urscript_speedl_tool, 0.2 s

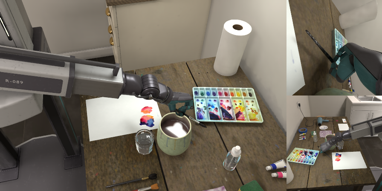R 150 854 622, 34 87 -37, 73 1 69, 0, tips 18 37 105, 20 56 104, 7 32 76, -8 29 70, -16 30 61. Camera 887, -1 76 65, 100 1 0

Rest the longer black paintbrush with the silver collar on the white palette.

speedl(in_tool([-0.016, 0.001, -0.026, 0.00, 0.00, 0.00]), a=5)
rq_move(254)
set_thumb([0.000, 0.000, 0.000])
set_index([0.000, 0.000, 0.000])
set_middle([0.000, 0.000, -0.007])
set_ring([0.001, 0.001, -0.013])
set_little([-0.001, 0.003, -0.006])
